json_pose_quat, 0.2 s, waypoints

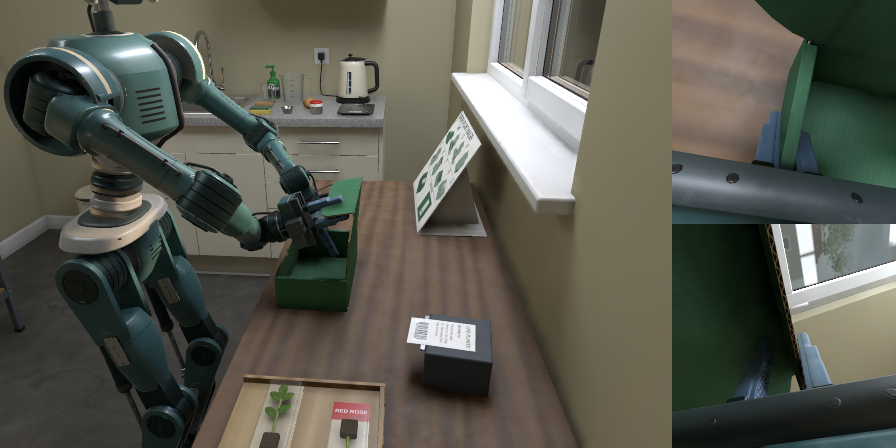R 504 -48 211, 94 -1 33, -33 1 94, 29. L 467 123 22, 45 -1 -89, -1 -100 0, 9. Base. Camera 619 -1022 618, -12 90 -41, 99 12 -2
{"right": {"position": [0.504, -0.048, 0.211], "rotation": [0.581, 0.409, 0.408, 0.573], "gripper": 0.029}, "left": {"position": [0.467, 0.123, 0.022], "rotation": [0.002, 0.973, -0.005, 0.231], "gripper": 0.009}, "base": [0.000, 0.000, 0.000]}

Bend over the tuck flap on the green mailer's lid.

{"right": {"position": [0.494, -0.048, 0.221], "rotation": [0.527, 0.478, 0.476, 0.516], "gripper": 0.050}, "left": {"position": [0.468, 0.123, 0.020], "rotation": [0.003, 0.970, -0.006, 0.241], "gripper": 0.006}, "base": [0.000, 0.001, 0.000]}
